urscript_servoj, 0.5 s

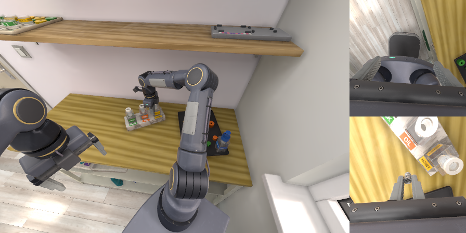R joints 52 32 40 83 -42 71 -25, 465 -445 160, -1 0 -100, 38 -93 -1, 15. L joints -58 19 -7 89 -10 89 53, 308 -25 369, 0 0 -100, 0 -100 0, 110. Torso joints 557. Base. Head -54 47. Camera 19 -66 730, 40 -55 -74, -81 -59 0
servoj([0.9024, 0.5584, 0.7044, 1.4526, -0.7327, 1.2332, -0.4316]) # right
rq_move(220) # right
servoj([-1.0183, 0.3280, -0.1296, 1.5463, -0.1765, 1.5456, 0.9187]) # left
rq_move(0) # left
set_torso([0.557])
set_base([0.000, 0.000, 0.0000])
set_head([-0.9411, 0.8267])

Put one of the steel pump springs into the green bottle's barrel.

servoj([0.5109, 0.8399, 0.6823, 0.9355, -0.8378, 1.5135, -0.3428]) # right
rq_move(227) # right
servoj([-1.0190, 0.3275, -0.1292, 1.5495, -0.1761, 1.5435, 0.9202]) # left
set_torso([0.558])
set_base([0.000, 0.000, 0.0005])
set_head([-0.9390, 0.8267])
